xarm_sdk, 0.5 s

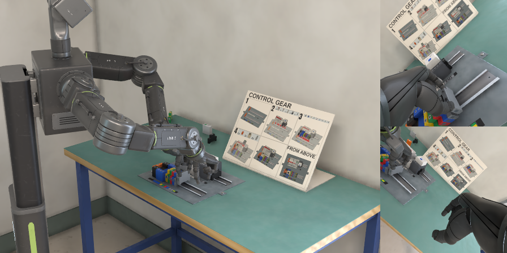R 431 -330 150, 0 1 -100, 90 43 0, 21, tips 12 16 104, 12 62 105, 5 37 62, -9 34 56, -18 33 50. L 451 -80 59, 1 -1 -100, -92 -38 0, 16, tips 13 -20 104, 12 -59 105, 6 -38 53, -8 -35 47, -18 -35 42. Base. Camera -183 -1916 973, 32 88 -35, 94 -34 -1
right.set_servo_cartesian([430.7, -330.1, 149.5, 179.8, -0.5, 115.6])
right.set_gripper_position(220)
right.move_thumb(12.3, 16.0, 104.2)
right.move_index(12.5, 62.4, 104.9)
right.move_middle(5.3, 36.5, 62.3)
right.move_ring(-8.6, 33.5, 55.8)
right.move_little(-17.7, 32.8, 50.0)
left.set_servo_cartesian([451.0, -79.5, 58.6, -179.9, -0.6, -67.7])
left.set_gripper_position(171)
left.move_thumb(12.8, -19.6, 104.3)
left.move_index(12.0, -58.7, 105.2)
left.move_middle(5.6, -38.1, 53.1)
left.move_ring(-8.1, -35.3, 47.2)
left.move_little(-18.4, -35.4, 42.5)
base.move(0.0, 0.0, 0.0)

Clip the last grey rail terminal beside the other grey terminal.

right.set_servo_cartesian([430.9, -329.8, 149.6, 179.8, -0.5, 115.6])
right.set_gripper_position(221)
right.move_thumb(12.4, 15.9, 104.2)
right.move_index(12.4, 62.2, 104.9)
right.move_middle(5.2, 36.6, 62.5)
right.move_ring(-8.6, 33.5, 55.7)
right.move_little(-17.4, 32.9, 50.1)
left.set_servo_cartesian([448.9, -72.2, 40.5, -179.5, -1.3, -67.8])
left.set_gripper_position(8)
left.move_thumb(12.8, -35.6, 100.3)
left.move_index(14.7, -42.3, 100.8)
left.move_middle(5.6, -37.6, 53.8)
left.move_ring(-9.1, -36.3, 47.2)
left.move_little(-18.0, -34.9, 42.9)
base.move(-0.1, -0.1, 0.0)
